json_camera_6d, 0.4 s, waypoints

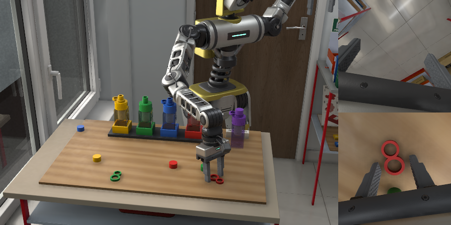R 153 214 1507, 7 94 33, -78 26 -57, 50. L 639 -431 1877, 0 91 42, 88 -20 43, 110. Base. Camera 847, 0 -91 -42
{"right": {"position": [0.153, 0.214, 1.507], "rotation": [0.622, 0.216, -0.752, -0.779, 0.261, -0.570], "gripper": 0.050}, "left": {"position": [0.639, -0.431, 1.877], "rotation": [-0.478, -0.367, 0.798, 0.879, -0.199, 0.434], "gripper": 0.110}, "base": [0.000, 0.000, 0.000]}

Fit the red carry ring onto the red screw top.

{"right": {"position": [0.153, 0.213, 1.506], "rotation": [0.623, 0.215, -0.752, -0.779, 0.262, -0.570], "gripper": 0.029}, "left": {"position": [0.639, -0.432, 1.877], "rotation": [-0.478, -0.367, 0.798, 0.879, -0.199, 0.434], "gripper": 0.110}, "base": [0.000, 0.000, 0.000]}
